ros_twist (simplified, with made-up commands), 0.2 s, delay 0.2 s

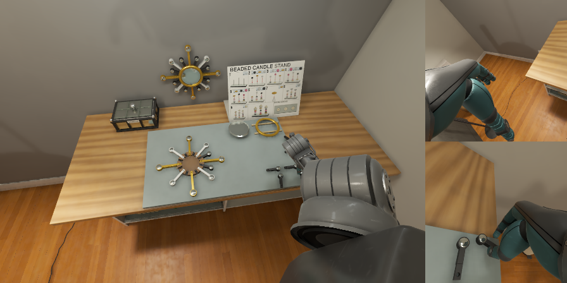R -46 -572 57, 1 0 -100, -99 -16 -1, 11, tips 15 29 124, 15 65 126, 6 44 74, -10 40 66. L 548 119 442, 0 0 -100, -100 0 0, 96, tips 15 12 123, 21 -106 124, 4 -106 125, -13 -107 122. Base. Head -68 54. Camera 188 -68 814, 22 -55 -81, -93 -38 0

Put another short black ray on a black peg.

right_twist: {linear: {x: 0.000, y: 0.000, z: 0.000}, angular: {x: 0.00, y: 0.00, z: 0.00}}
right_gripper: {position: 0.010}
right_thumb: {thumb_x: 0.000, thumb_y: 0.000, thumb_z: 0.000}
right_index: {index_x: 0.000, index_y: 0.000, index_z: 0.000}
right_middle: {middle_x: 0.000, middle_y: 0.000, middle_z: 0.000}
right_ring: {ring_x: 0.000, ring_y: 0.000, ring_z: 0.000}
left_twist: {linear: {x: 0.000, y: 0.000, z: 0.000}, angular: {x: 0.00, y: 0.00, z: 0.00}}
left_gripper: {position: 0.096}
left_thumb: {thumb_x: 0.000, thumb_y: 0.000, thumb_z: 0.000}
left_index: {index_x: 0.000, index_y: 0.000, index_z: 0.000}
left_middle: {middle_x: 0.000, middle_y: 0.000, middle_z: 0.000}
left_ring: {ring_x: 0.000, ring_y: 0.000, ring_z: 0.000}
cmd_vel: {linear: {x: 0.000, y: 0.000}, angular: {z: 0.00}}
head: {pan: 0.00, tilt: 0.00}
